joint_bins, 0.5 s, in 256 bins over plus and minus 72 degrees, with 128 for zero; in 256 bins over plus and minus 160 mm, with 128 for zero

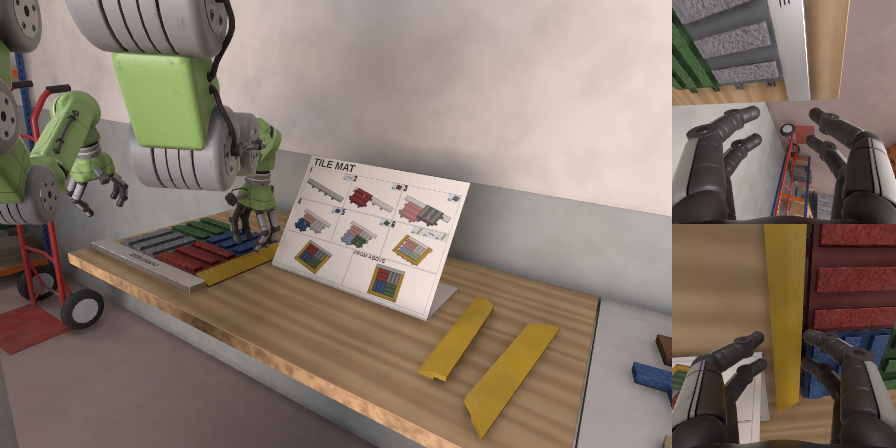R joints -34 26 47 19 38 -106 -23, 540 132 848, 1 10 -100, -1 100 10, 43, tips 18 -29 147, 18 30 147, -18 29 146, -18 -29 147. L joints 46 -35 63 90 38 -115 -18, 362 483 906, 28 28 -92, -95 22 -22, 54, tips 18 35 146, 18 -35 146, -18 -35 146, -18 35 146. Torso joints 713. Base. Camera -182 -581 1227, 80 52 -31, 56 -82 6

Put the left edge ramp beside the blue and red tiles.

128 128 129 127 126 126 130 87 128 128 128 128 128 128 128 128 128 128 128 128 128 128 128 128 128 128 128 110 128 128 128 128 128 128 128 128 128 128 128 128 128 128 128 128
